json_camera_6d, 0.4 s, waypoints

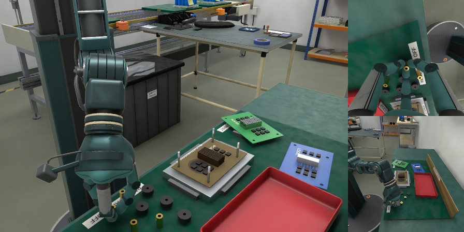R -111 168 524, 0 89 46, -4 -46 89, 7, tips 0 -11 152, 11 6 152, -10 6 152. Base. Camera 428, 0 -89 -46
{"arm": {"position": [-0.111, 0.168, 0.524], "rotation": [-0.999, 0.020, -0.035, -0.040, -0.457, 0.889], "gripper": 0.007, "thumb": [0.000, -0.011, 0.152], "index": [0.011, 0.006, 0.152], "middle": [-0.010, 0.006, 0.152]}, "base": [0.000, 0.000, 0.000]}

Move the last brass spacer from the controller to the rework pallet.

{"arm": {"position": [-0.111, 0.174, 0.526], "rotation": [-1.000, 0.016, -0.027, -0.031, -0.457, 0.889], "gripper": 0.000, "thumb": [0.000, -0.010, 0.152], "index": [0.010, 0.005, 0.152], "middle": [-0.009, 0.005, 0.152]}, "base": [0.000, 0.000, 0.000]}
